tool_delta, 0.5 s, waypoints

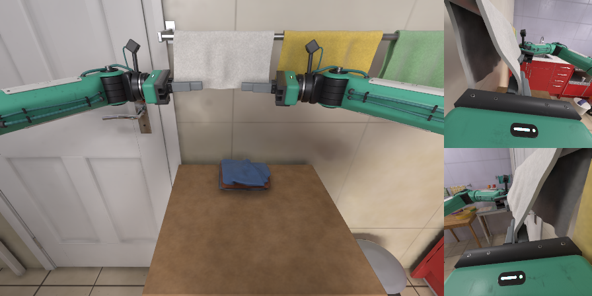R 62 159 549, -99 1 17, 17 -8 98, 3. L -61 155 543, 100 -2 3, 3 8 -100, 4. Base. Head 0 32. Camera 1324, 0 53 85, 100 0 0

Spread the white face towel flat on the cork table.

R502474495510504484501 L504524499495498516501 B500500500
